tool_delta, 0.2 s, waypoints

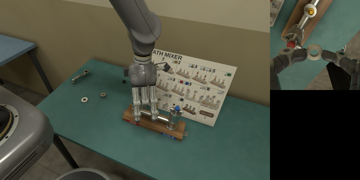R 31 464 420, 1 100 -8, 15 -8 -99, 26, tips 0 -27 158, 30 105 172, 0 22 160, -30 95 176. Camera 661, 1 70 71, 100 -1 0

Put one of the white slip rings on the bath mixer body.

R539499493500499508485t500506498i500503498m500491496r500500500
